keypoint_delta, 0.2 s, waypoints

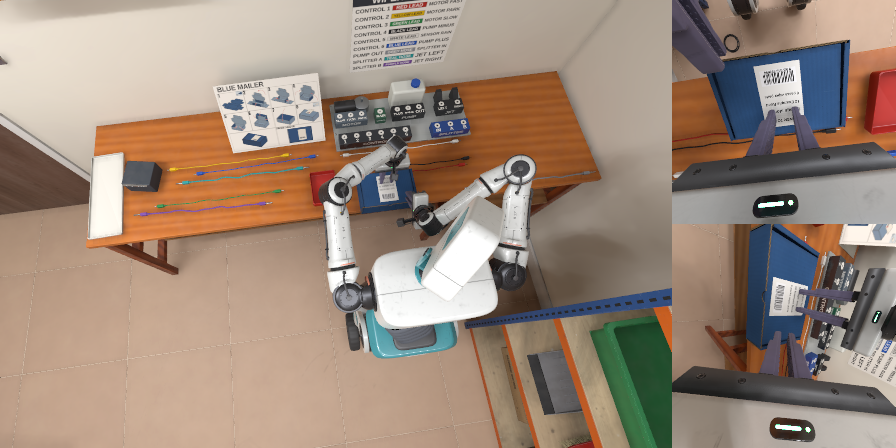R 281 1279 545, -9 72 69, -10 -70 71, 12. L 203 1329 639, 0 100 0, -99 0 -14, 30. Base. Camera 2217, 0 95 32, 100 0 0

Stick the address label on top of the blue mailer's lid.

R549466540506526458505536466 L504494476 B500500500
